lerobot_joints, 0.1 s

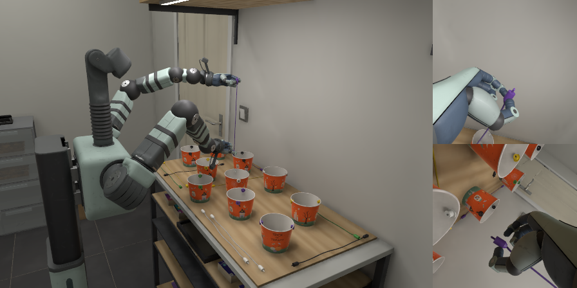R joints 135 -13 36 91 13 29 -90, 634 93 180, 93 -19 -33, 17 98 -7, 13, tips 14 21 90, 14 58 91, 5 36 63, -8 34 56. L joints 141 36 65 81 22 -8 29, 633 87 495, 33 -93 -18, -94 -34 -1, 2, tips 15 -28 90, 16 -46 91, 5 -38 53, -9 -36 47. Torso joints 704. Base. Camera -99 -1065 677, 46 83 -32, 88 -47 2
{"right_j1.pos": 134.7, "right_j2.pos": -12.5, "right_j3.pos": 36.3, "right_j4.pos": 90.6, "right_j5.pos": 13.2, "right_j6.pos": 29.0, "right_j7.pos": -90.0, "right_grip.pos": 16, "right_thumb_x.pos": 13.9, "right_thumb_y.pos": 21.2, "right_thumb_z.pos": 90.3, "right_index_x.pos": 14.3, "right_index_y.pos": 57.6, "right_index_z.pos": 91.3, "right_middle_x.pos": 5.1, "right_middle_y.pos": 36.3, "right_middle_z.pos": 62.7, "right_ring_x.pos": -8.3, "right_ring_y.pos": 33.8, "right_ring_z.pos": 55.9, "left_j1.pos": 141.1, "left_j2.pos": 36.5, "left_j3.pos": 65.2, "left_j4.pos": 80.6, "left_j5.pos": 22.4, "left_j6.pos": -7.8, "left_j7.pos": 29.1, "left_grip.pos": 2, "left_thumb_x.pos": 15.4, "left_thumb_y.pos": -27.7, "left_thumb_z.pos": 90.3, "left_index_x.pos": 15.6, "left_index_y.pos": -46.4, "left_index_z.pos": 91.3, "left_middle_x.pos": 5.3, "left_middle_y.pos": -37.5, "left_middle_z.pos": 53.2, "left_ring_x.pos": -8.7, "left_ring_y.pos": -35.8, "left_ring_z.pos": 47.3, "t1.pos": 704.2, "forward.pos": 0.0, "left.pos": 0.0, "turn_left.pos": 0.0}

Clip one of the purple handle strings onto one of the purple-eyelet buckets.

{"right_j1.pos": 134.7, "right_j2.pos": -12.4, "right_j3.pos": 36.2, "right_j4.pos": 90.7, "right_j5.pos": 13.1, "right_j6.pos": 29.1, "right_j7.pos": -90.1, "right_grip.pos": 16, "right_thumb_x.pos": 13.9, "right_thumb_y.pos": 21.7, "right_thumb_z.pos": 90.3, "right_index_x.pos": 13.9, "right_index_y.pos": 57.3, "right_index_z.pos": 91.2, "right_middle_x.pos": 5.0, "right_middle_y.pos": 36.4, "right_middle_z.pos": 62.2, "right_ring_x.pos": -8.5, "right_ring_y.pos": 33.8, "right_ring_z.pos": 55.3, "left_j1.pos": 141.1, "left_j2.pos": 36.5, "left_j3.pos": 65.2, "left_j4.pos": 80.6, "left_j5.pos": 22.4, "left_j6.pos": -7.8, "left_j7.pos": 29.1, "left_grip.pos": 0, "left_thumb_x.pos": 15.9, "left_thumb_y.pos": -37.9, "left_thumb_z.pos": 86.1, "left_index_x.pos": 18.2, "left_index_y.pos": -35.6, "left_index_z.pos": 83.6, "left_middle_x.pos": 5.3, "left_middle_y.pos": -37.1, "left_middle_z.pos": 53.9, "left_ring_x.pos": -8.6, "left_ring_y.pos": -35.4, "left_ring_z.pos": 48.0, "t1.pos": 704.2, "forward.pos": 0.0, "left.pos": 0.0, "turn_left.pos": 0.0}
